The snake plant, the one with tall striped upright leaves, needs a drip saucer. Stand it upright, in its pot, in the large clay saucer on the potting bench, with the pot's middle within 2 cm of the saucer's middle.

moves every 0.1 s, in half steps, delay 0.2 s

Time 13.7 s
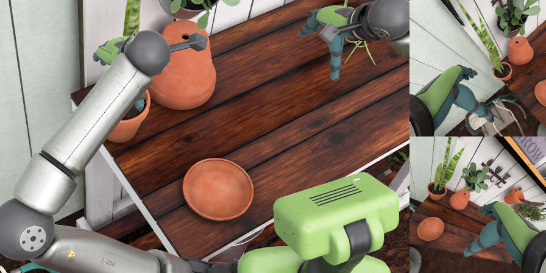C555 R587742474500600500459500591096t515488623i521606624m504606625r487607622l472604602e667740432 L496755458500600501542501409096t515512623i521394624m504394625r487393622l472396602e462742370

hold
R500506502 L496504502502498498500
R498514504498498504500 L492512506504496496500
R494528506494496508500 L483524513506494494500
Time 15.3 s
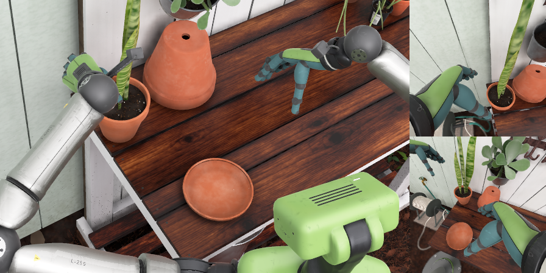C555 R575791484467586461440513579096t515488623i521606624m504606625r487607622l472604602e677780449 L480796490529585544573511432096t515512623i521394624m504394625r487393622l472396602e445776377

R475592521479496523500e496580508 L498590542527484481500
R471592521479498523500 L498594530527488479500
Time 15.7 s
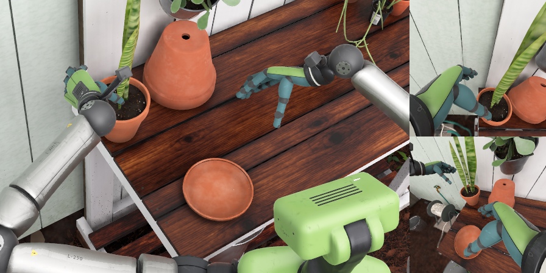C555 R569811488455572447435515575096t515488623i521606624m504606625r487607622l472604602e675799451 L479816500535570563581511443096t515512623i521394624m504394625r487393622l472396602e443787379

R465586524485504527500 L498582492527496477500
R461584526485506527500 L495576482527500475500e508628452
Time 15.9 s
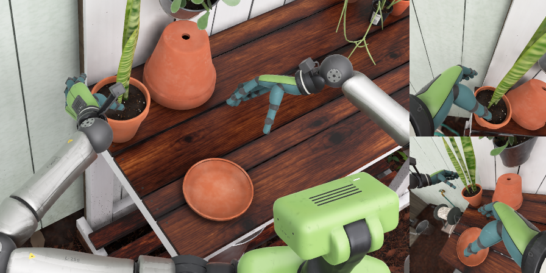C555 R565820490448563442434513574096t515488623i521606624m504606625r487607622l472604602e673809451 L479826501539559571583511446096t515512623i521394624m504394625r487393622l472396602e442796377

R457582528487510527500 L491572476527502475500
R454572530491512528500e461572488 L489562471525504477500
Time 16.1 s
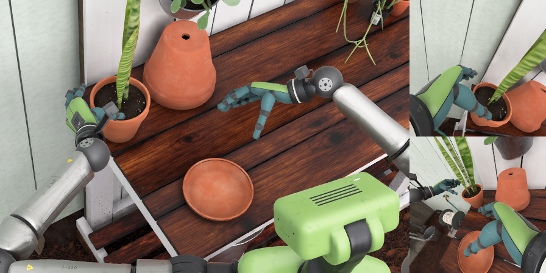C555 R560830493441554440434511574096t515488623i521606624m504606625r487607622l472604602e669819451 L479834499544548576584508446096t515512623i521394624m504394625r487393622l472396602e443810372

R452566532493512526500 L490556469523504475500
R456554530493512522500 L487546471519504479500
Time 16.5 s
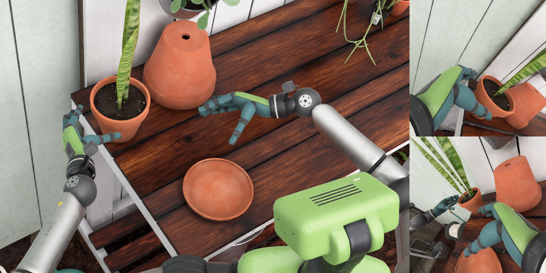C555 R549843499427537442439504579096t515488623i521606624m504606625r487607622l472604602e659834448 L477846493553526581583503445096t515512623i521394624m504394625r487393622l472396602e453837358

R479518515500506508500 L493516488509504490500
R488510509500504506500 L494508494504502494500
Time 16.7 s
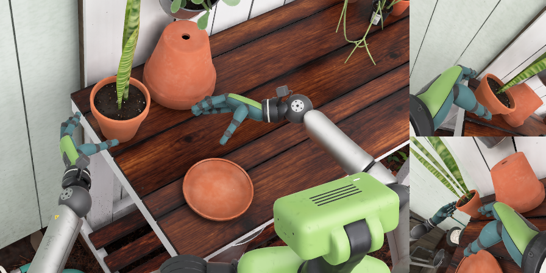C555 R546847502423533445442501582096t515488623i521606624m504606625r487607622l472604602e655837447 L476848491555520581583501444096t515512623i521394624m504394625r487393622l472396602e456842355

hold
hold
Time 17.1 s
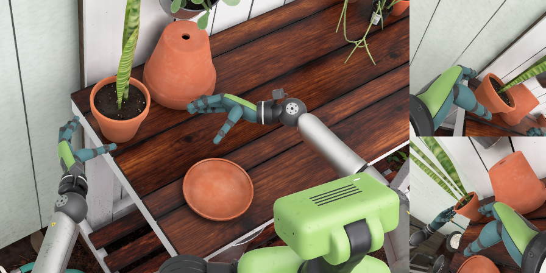C555 R544848503421531446444500583096t515488623i521606624m504606625r487607622l472604602e653839446 L475849490556517581582500443096t515512623i521394624m504394625r487393622l472396602e458844353

Lt500508497i500491496m500495498r500498499
Lt499515492i500484491m500490494r500492495l499495497
Lt501520487i500479485m500482487r500485490l499489492
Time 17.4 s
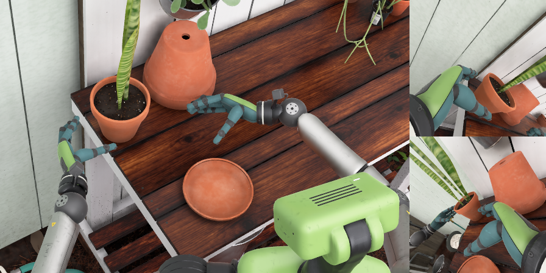C555 R544848503421531446444500583096t515488623i521606624m504606625r487607622l472604602e653839446 L475849490556517581582500443096t515512623i521394624m504394625r487393622l472396602e458843353

Lt501517487i500484488m500482486r500483488l498483485
Lt499509491i500490490l499487488
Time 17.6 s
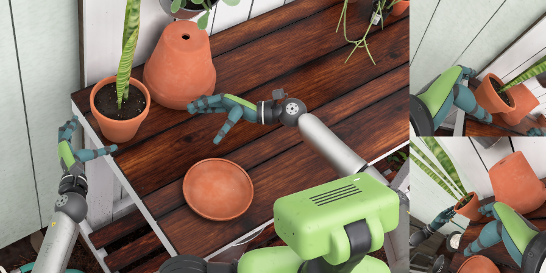C555 R544848503421531446444500583096t515488623i521606624m504606625r487607622l472604602e653839446 L475849490556517581582500443096t515523618i521385620m504387621r487388618l471393600e458843353

Lt499504495i500495494m500493494r500492494
R500502500 Lm500497498r500494495l499496495
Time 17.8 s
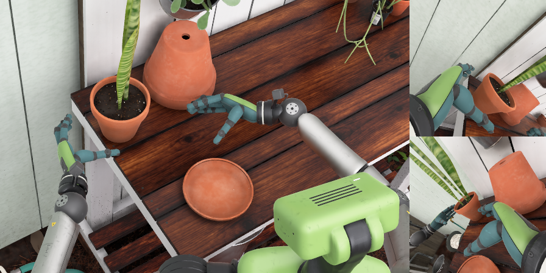C555 R544848503421531446444500583096t515488623i521606624m504606625r487607622l472604602e653839446 L475849490556517581582500443096t516535609i521374611m504374611r487376610l470382592e458843353

Li500499499l499496496
R500500500t500499499i500502499
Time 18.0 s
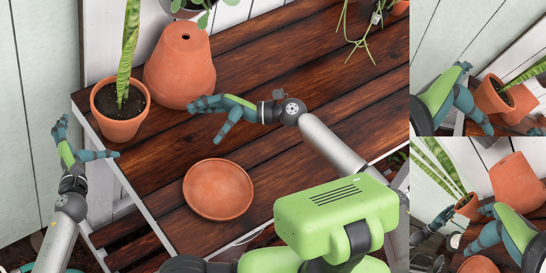C555 R544848503421531446444500583096t515488623i521606624m504606625r487607622l472604602e653839446 L475849490556517581582500443096t515536607i521371608m504370608r487372607l470378587e458843353

Rt500492497i500509496m500505498r500502499
Rt498485492i500517490m500512493r500509495l499505497
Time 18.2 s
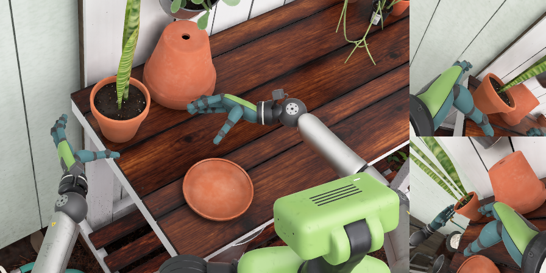C555 R544848503421531446444500583096t515488623i521606624m504606625r487607622l472604602e653839446 L475849490556517581582500443096t515537606i521370607m504369608r487369605l469376585e458843353

Rt499481487i500522484m500520486r500516490l499511492
Rt500484487i500517488m500514489r500517488l498517485
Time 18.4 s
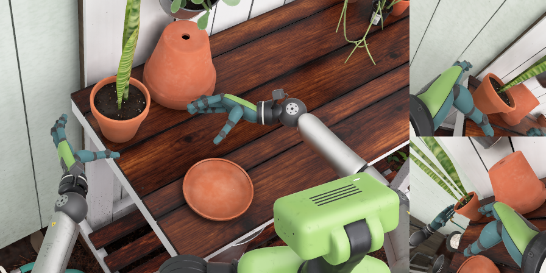C555 R544848503421531446444500583096t515483621i521609623m504609624r487608621l472605602e653839446 L475849490556517581582500443096t515537606i521370607m504369608r487369604l469375583e458843353

Ri500510490m500510491l499513488
Rt501495495i500504495m500506495r500508493
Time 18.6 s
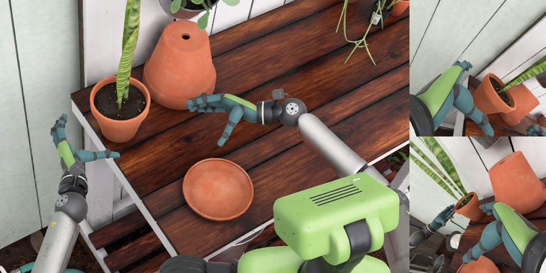C555 R544848503421531446444500583096t514471614i521624614m504622615r487619614l471612597e653839446 L475849490556517581582500443096t515537606i521370607m504369608r487369604l469375583e458843353

Rt501498498r500506495l499504495
Rl499503496
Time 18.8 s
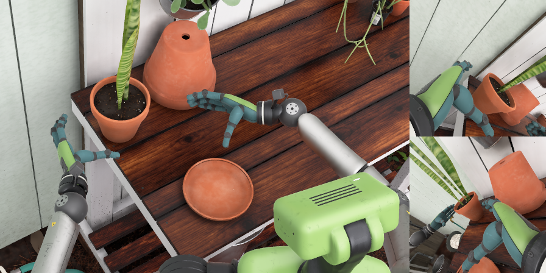C555 R544848503421531446444500583096t514465608i521629609m504627611r487626609l470621588e653839446 L475849490556517581582500443096t515537606i521370607m504369608r487369604l469375583e458843353

L504504506
L509512514
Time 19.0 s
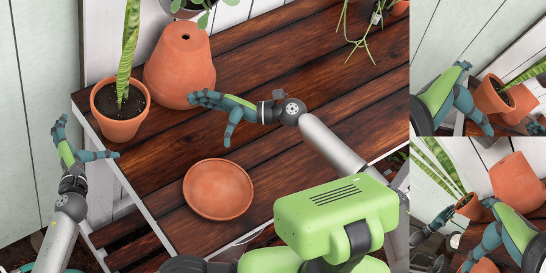C555 R544848503421531446444500583096t515464607i521630607m504630609r487630605l470622587e653839446 L475849490556517581582500443096t515537606i521370607m504369608r487369604l469375583e458843353

L517522529
L524530541
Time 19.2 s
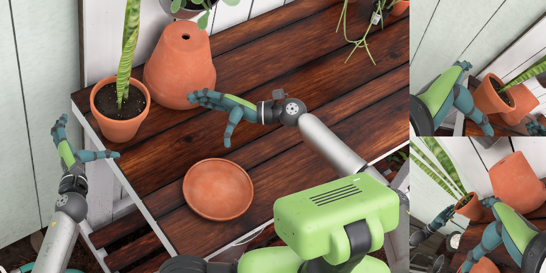C555 R544848503421531446444500583096t515463606i521630607m504630608r487631604l470623586e653839446 L476850491556517581582500443096t515537606i521370607m504369608r487369604l469375583e458845355

L533534554
L539534562e529546564
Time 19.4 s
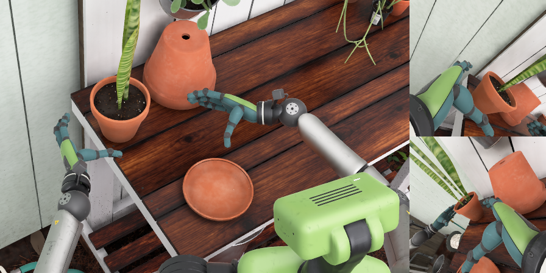C555 R544848503421531446444500583096t515463606i521630607m504630608r487631604l470623586e653839446 L478853495556517581582500443096t515537606i521370607m504369608r487369604l469375583e460849360

L539526560e527538563
L532516548t500499501i500501501m500501501r500501501e521526549
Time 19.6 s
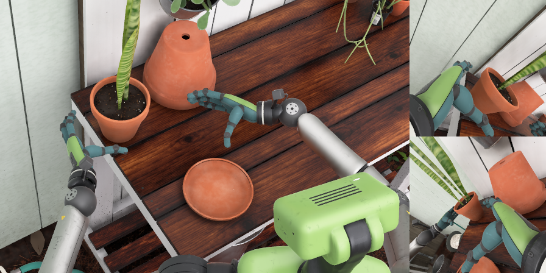C555 R544848503421531446444500583096t515463606i521630607m504630608r487631604l470623586e653839446 L482857501557517581582500443096t515537606i521370607m504369608r487369604l469375583e464854367

L524508535t500495505i500506505m500505505r500505505l502504505e516518539
L519504527e513510527
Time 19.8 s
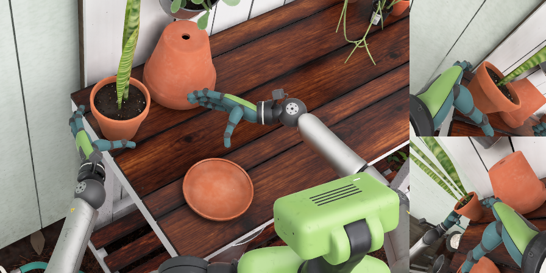C555 R544848503421531446444500583096t515463606i521630607m504630608r487631604l470623586e653839446 L486859508557517581582500443096t515537606i521370607m504370608r487369604l469375583e466857372

L511502517t500496504i500506505m500506505r500506505e507506518
Lt500497503i500505504m500506504r500506504l501503503e502502506
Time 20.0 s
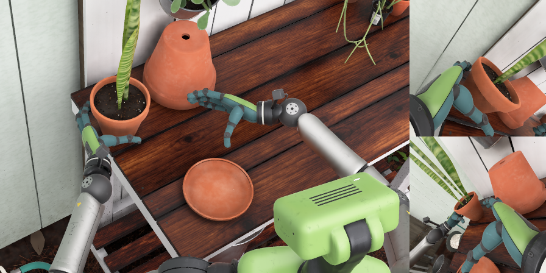C555 R544848503421531446444500583096t515463606i521630607m504630608r487631604l470623586e653839446 L489860511556517581582500443096t515534609i521374610m504372611r487372607l470377586e468859376

L500500500t500497502l501503503
Lt500497502i500505504m500505504r500506504l501503503
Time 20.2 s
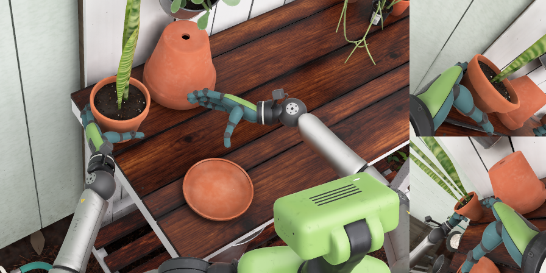C555 R544848503421531446444500583096t515463606i521630607m504630608r487631604l470623586e653839446 L490860513556517581582500443096t515532611i521377613m504376614r487375610l471379588e468859376

Lt500497502i500501501m500505504l501502503
L502500500502500500500t500497502m500505504r500504503l500503503
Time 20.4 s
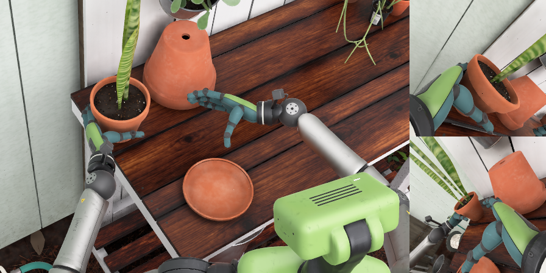C555 R544848503421531446444500583096t515463606i521630607m504630608r487631604l470623586e653839446 L490860513556517581582500443096t515530613i521379614m504379616r487378612l471381590e468859376

Lt500497502m500506504r500504503l500504504
Lt500497502i500501500m500506503r500504503l500506505
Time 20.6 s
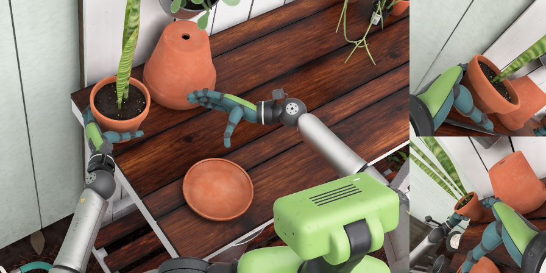C555 R544848503421531446444500583096t515463606i521630607m504630608r487631604l470623586e653839446 L489860513556517581582500443096t515527614i521379615m504382619r487382614l472382592e468859376

Lt500496502i500501500m500501500r500505503l500505504
Lt500496502r500505503l500505503
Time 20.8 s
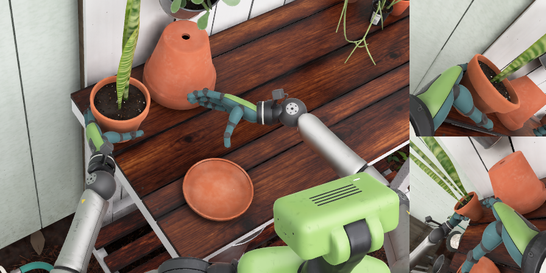C555 R544848503421531446444500583096t515463606i521630607m504630608r487631604l470623586e653839446 L490860513556517581582500443096t515525616i521378615m504384621r488384616l472386595e469860376

Lt500496502r500505503l500504503
Lt500497502r500501500l500505503
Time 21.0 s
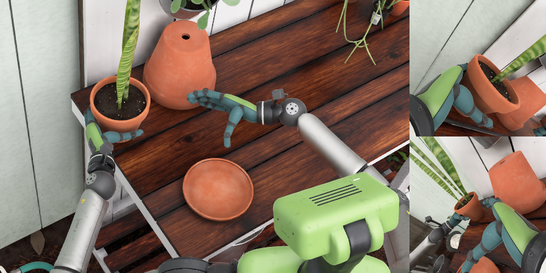C555 R544848503421531446444500583096t515463606i521630607m504630608r487631604l470623586e653839446 L490860513556517581582500443096t515523617i521379614m504384621r488387618l472390598e469860376

Lt500497502r500500499l500504503
Lt500497502l500504503
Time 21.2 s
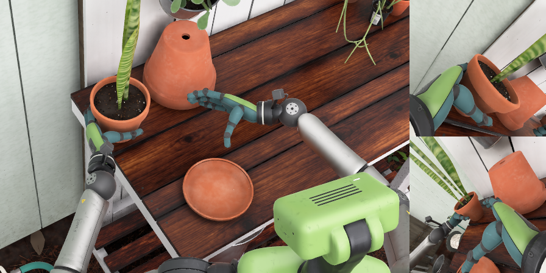C555 R544848503421531446444500583096t515463606i521630607m504630608r487631604l470623586e653839446 L490860513556517581582500443096t515521618i521379614m504384620r487388619l472392600e469860376

hold
Lt501495503r500499500l500503502
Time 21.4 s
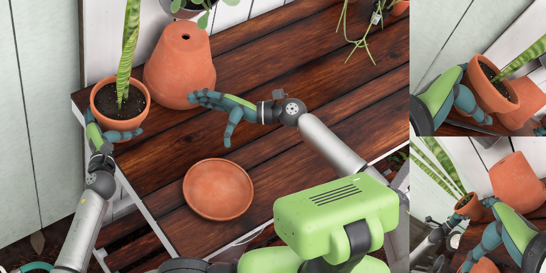C555 R544848503421531446444500583096t515463606i521630607m504630608r487631604l470623586e653839446 L490860513556517581582500443096t515519619i521379614m504383620r487388618l472395602e469860376

Lt501495502
Lt500496502l500497498
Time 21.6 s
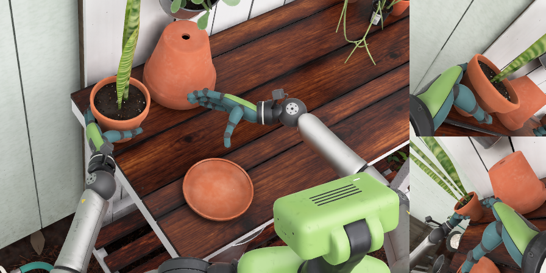C555 R544848503421531446444500583096t515463606i521630607m504630608r487631604l470623586e653839446 L490860513556517581582500443096t515518620i521379614m504383620r487387618l472397603e469860376

Lt500484504i500508504m500507502r500502501l500492495
Lt500469504i500515506m500511502r500505502
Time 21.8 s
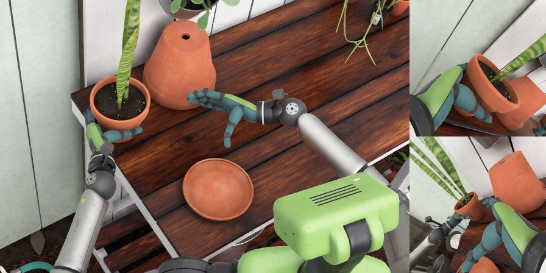C555 R544848503421531446444500583096t515463606i521630607m504630608r487631604l470623586e653839446 L490860513556517581582500443096t515516621i521378614m504383620r487386618l472398603e469860376

Lt501458503i500520508m500514503r500506502
Lt501462502i500520507m500515503
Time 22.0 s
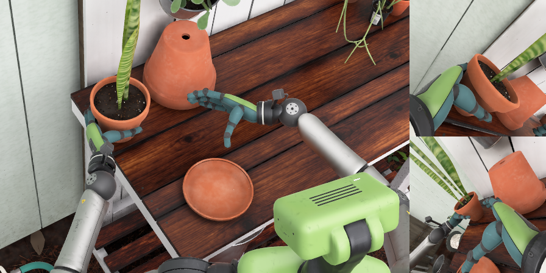C555 R544848503421531446444500583096t515463606i521630607m504630608r487631604l470623586e653839446 L490860513556517581582500443096t514512622i521380615m504384620r487387619l472392600e469860376

Li500519507r500504501
Lt502463503
Lr500504501
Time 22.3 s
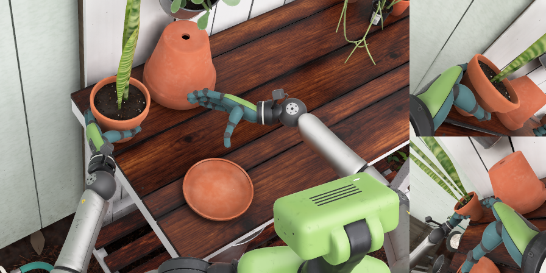C555 R544848503421531446444500583096t515463606i521630607m504630608r487631604l470623586e653839446 L490860513556517581582500443096t514512622i520381615m503385620r487389619l472390599e469860376

Lr500505502
L500498500
L500494500
L502490498r500503501
L509490490500504500500r501502500
L513490481500506500500
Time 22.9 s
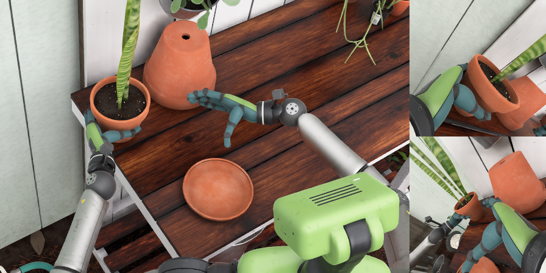C555 R544848503421531446444500583096t515463606i521630607m504630608r487631604l470623586e653839446 L490860513556517581582500443096t513512622i520381615m503385620r487389619l472390599e468860376

L519492473500508500500t505463503r501505501e483484479
L526494465500510500500e481482473
